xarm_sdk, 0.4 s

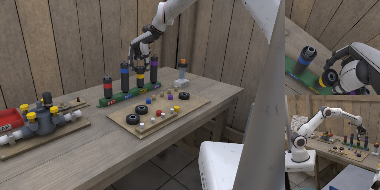R 723 425 921, 0 0 -100, 60 80 0, 11, tips -6 43 177, 47 88 178, 9 63 97, -14 58 87, -31 58 78. Base. Camera -270 280 1218, 90 12 -41, 13 -99 1
arm.set_servo_cartesian([722.8, 424.7, 921.3, 180.0, -0.2, 143.4])
arm.set_gripper_position(72)
arm.move_thumb(-5.8, 42.7, 176.8)
arm.move_index(46.6, 88.3, 178.0)
arm.move_middle(9.2, 62.7, 97.1)
arm.move_ring(-14.3, 58.2, 86.6)
arm.move_little(-31.2, 57.9, 77.8)
base.move(0.0, 0.0, 0.0)

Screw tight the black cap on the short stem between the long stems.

arm.set_servo_cartesian([722.8, 424.8, 921.8, 180.0, -0.1, 143.4])
arm.set_gripper_position(18)
arm.move_thumb(13.5, 48.3, 175.7)
arm.move_index(33.2, 83.0, 175.4)
arm.move_middle(9.2, 62.7, 97.6)
arm.move_ring(-14.3, 58.3, 87.6)
arm.move_little(-30.2, 57.9, 78.7)
base.move(-0.2, 0.1, 0.0)
